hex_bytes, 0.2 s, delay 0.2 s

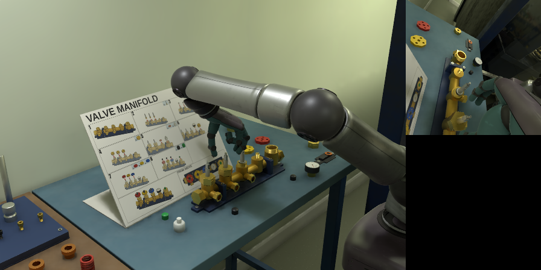R 58 495 1081, 0 100 0, 93 0 37, 52, tips 14 13 124, 23 80 125, 6 80 125, -10 40 63, -22 40 56. Base. Camera 632, 0 38 92, 100 1 0

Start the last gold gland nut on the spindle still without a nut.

86A96A7AD8347ED5DB77680080080080080080080080080080080080080A7FF815800800800
